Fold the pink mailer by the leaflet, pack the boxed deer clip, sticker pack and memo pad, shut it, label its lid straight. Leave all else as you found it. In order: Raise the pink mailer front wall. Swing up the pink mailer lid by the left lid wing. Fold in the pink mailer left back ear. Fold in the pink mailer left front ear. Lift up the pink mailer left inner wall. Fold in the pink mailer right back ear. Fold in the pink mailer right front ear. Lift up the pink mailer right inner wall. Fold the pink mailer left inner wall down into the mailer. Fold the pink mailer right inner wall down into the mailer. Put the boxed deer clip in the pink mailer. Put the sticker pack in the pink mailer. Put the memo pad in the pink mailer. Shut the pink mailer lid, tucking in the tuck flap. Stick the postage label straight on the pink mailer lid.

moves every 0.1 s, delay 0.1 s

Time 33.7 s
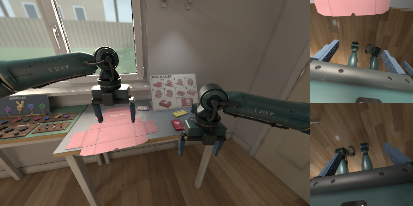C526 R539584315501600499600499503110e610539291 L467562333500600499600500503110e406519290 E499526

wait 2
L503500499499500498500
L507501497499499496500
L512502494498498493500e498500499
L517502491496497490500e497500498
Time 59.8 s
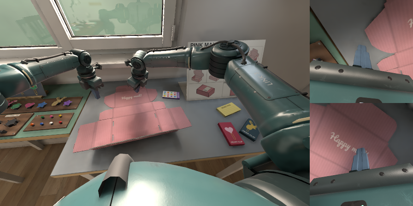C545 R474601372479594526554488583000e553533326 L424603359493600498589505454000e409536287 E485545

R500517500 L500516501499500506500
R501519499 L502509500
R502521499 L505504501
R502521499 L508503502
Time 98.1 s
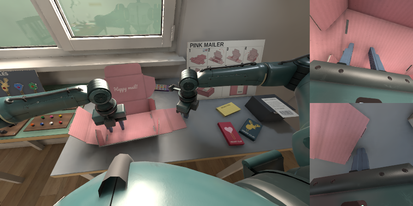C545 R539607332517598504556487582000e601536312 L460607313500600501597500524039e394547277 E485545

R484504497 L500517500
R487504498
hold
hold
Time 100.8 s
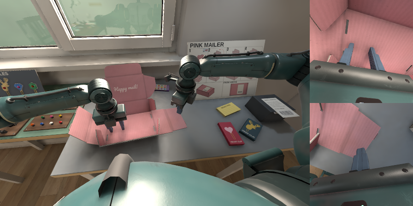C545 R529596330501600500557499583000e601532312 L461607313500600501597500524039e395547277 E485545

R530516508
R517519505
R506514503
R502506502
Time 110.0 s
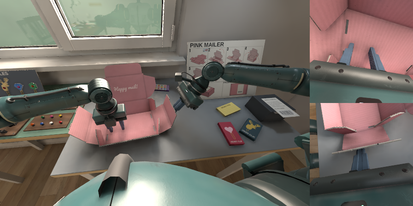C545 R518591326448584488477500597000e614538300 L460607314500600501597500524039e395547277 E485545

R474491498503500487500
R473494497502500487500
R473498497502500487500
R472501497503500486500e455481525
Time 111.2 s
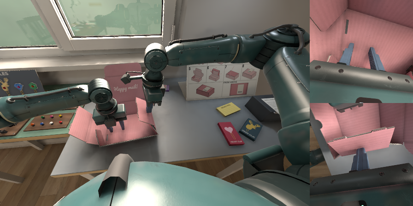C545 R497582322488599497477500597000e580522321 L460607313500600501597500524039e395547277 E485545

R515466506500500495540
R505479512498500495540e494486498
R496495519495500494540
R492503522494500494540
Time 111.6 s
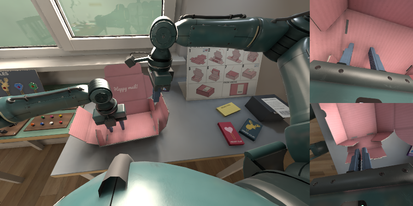C545 R502571325493600497477501597010e580518320 L460607314500600501597500524039e395547277 E485545

R492504521495500494540
R493503518496500495540
R494503514497500496540
R497503509498500498540
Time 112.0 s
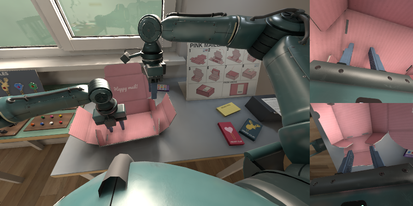C545 R498571333502599490478510597046e571518323 L460607314500600501597500524039e395547277 E485545

R499502505499499500540
R500502502500500500540
R500501502500500500537
hold
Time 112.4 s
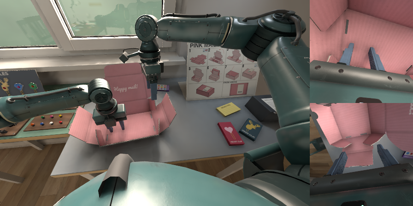C545 R498572334503599488477512597082e569519323 L460607314500600501597500524039e395547277 E485545

hold
hold
R501514503500501500500
R502526505
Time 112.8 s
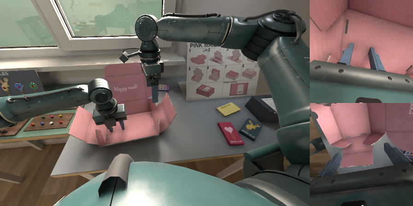C545 R498572335503599489477512597110e569518323 L460607314500600501597500524039e395547277 E485545

R503532505499501500500
R503530505499501500500e502510502
R502526504500501500500
R502520503500501500500
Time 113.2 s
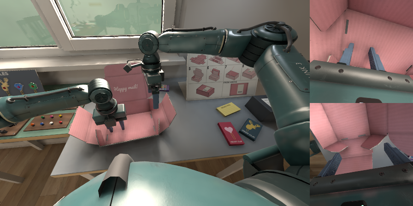C545 R499583336503599488479512597110e570524324 L460607313500600501597500524039e395547277 E485545

R502514499
R502508494
R501504490501498500500
R501501488502496501500
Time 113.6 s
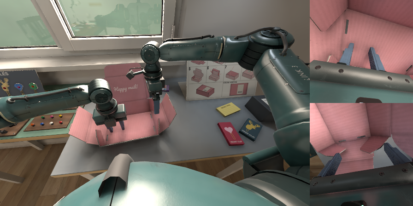C545 R500589334503599488480512597110e571526324 L460608314500600501597500524039e395547277 E485545

R500501486501495501500
R500502486500495500500
R500503487499495499500
R501503487498495499500
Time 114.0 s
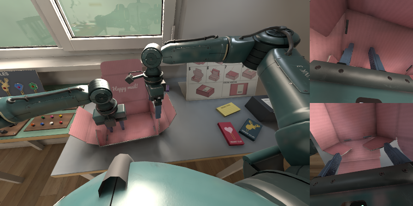C545 R500588329502600492473509596110e573525324 L460608314500600501597500524039e395547277 E485545

R501504487497495499500
R500505488497495499500
R499506493501496501500
R499507499506499503486e504497498
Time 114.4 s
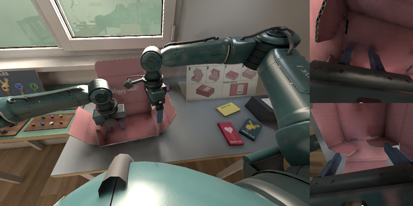C545 R501589323504599490467510594110e573526324 L460608314500600501597500524039e395547277 E485545

R498506503506503502500
R495505505503506501481
R493507506501508500500
R494507506502509501500
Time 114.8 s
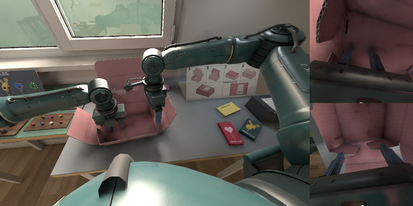C545 R500589323501600498470502595087e574524323 L460607314500600501597500524039e395547277 E485545

R496507505502506501500
L500518499
L500508499
L500494500499500500521
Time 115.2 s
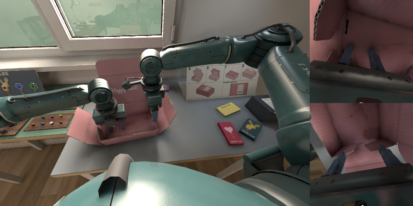C545 R498590324500600501477499597085e573524324 L460607314500600501597500524039e395547277 E485545

L502471501e500482502
L502447502501501500500
L496438499506502501500
L485442495511502502500
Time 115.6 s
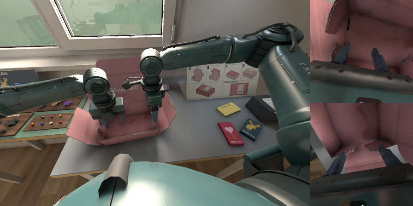C545 R498590324499600501477499597085e573523323 L461592313500600501597500523060e394538276 E485545

L470450492518501504500
L458461492522500505500
L447477497522500505500
L439491504519500505500e462504440
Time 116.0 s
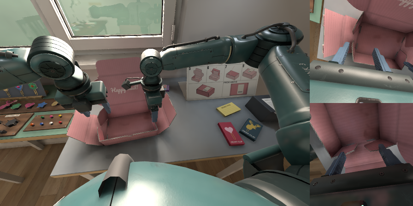C545 R498590324499600501477499597085e573524323 L450574310495597525598500522060e384531266 E485545

L435499507517500505500e467509435
L438503506516500504500e474511433
L451511503512500503500e484514446
L466518501507500502500e491511461
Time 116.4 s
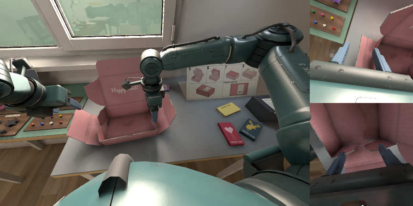C545 R498590324500600501477499597085e573524323 L424572312489586549598500522060e371534239 E485545

L483514500e497508482
L494506500e500503495
hold
hold
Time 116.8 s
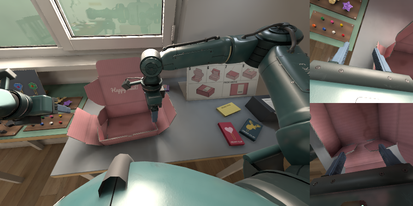C545 R498590324500600501477499597085e573524323 L415577312488583555598500521060e369537228 E485545

L500516501500499500500
L502527501
L513516504
L524497506
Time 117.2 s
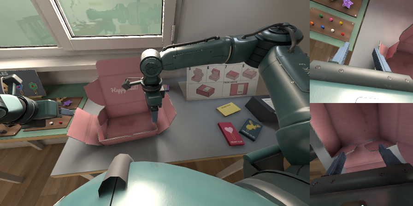C545 R498590324500600501477499597085e573524323 L415582312487583555597500522060e369539229 E485545

L531487508499500500500
L532487508
L532488509e512492537
R501507500498500499488 L533491508e514492536
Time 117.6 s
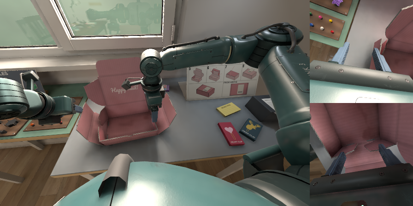C545 R498590324500600501477499597085e573524323 L426579315487583554597500522060e372538242 E485545

R500508499 L534496508e516494536
R499508499498500499478 L532500508e518498534
R499509499 L524504507e516500526
R499509499497500500480 L515509504e509504515
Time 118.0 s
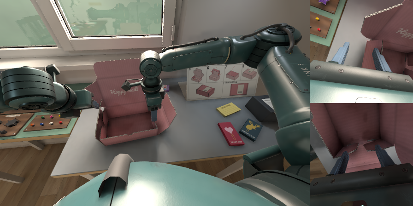C545 R498591323500600501477499597064e572524323 L440577318487583554597500523060e379536258 E485545

R500509499 L509513503e506505509
R500509499 L508516502500500500497
L512518503
R500507498498500499500 L516518504
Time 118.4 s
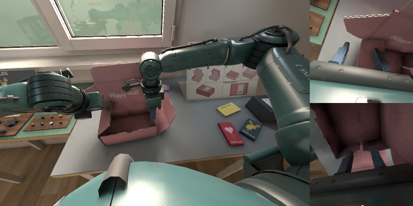C545 R498592323500600500478500597043e572525323 L446581319487583554597500523060e382537263 E485545

L513518504
L507516502500500499497
L503516501
L502517501500500500496
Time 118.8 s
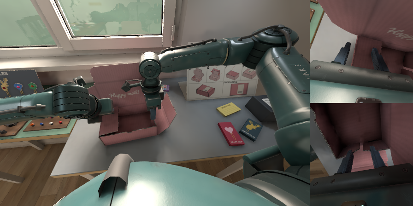C545 R498592323501600499478501598043e572525323 L451588321487583555597500523053e386541268 E485545

L502518501
L501518501499501500493
L500518500
L498517500500500500493e500504499
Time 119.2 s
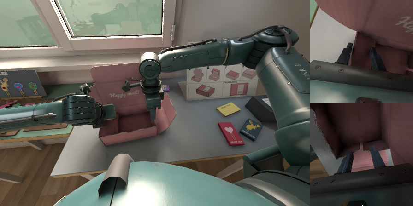C545 R498592323500600499478501598043e572525323 L451595321488583554597500523043e386545268 E485545

L497515500e499505498
L498514500500500500490e499505498
L496510500e498504497
R501508499 L497507500499500500490
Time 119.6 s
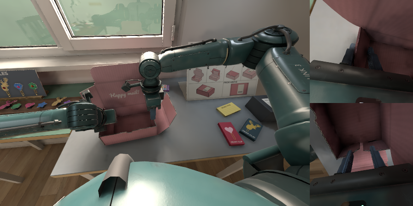C545 R498592323501600499478501598043e572525324 L450600320487583555597500523029e386547267 E485545

L495504499499500500490
L495501499499500500490
L494499499499499500490
L494498500500499501492
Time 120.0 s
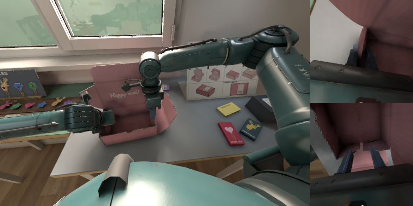C545 R498592323500600499478501598043e572525323 L449601320488583555598500522016e384547265 E485545

L495501503503499502500
L496504506505499502500
L497504505504499502500
L497504504502499501497
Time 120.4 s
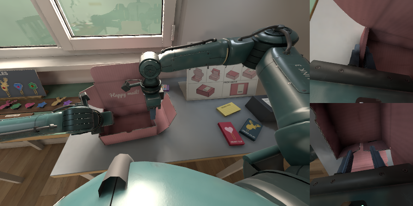C545 R498592323500600499478501598043e572525324 L448601320488581557597499522011e384548265 E485545

L498503503
L498501503500499501500
hold
hold
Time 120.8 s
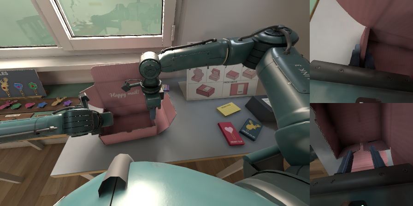C545 R498592323500600499478501598043e572525324 L448601321488580558598499522009e383548264 E485545

hold
hold
hold
hold
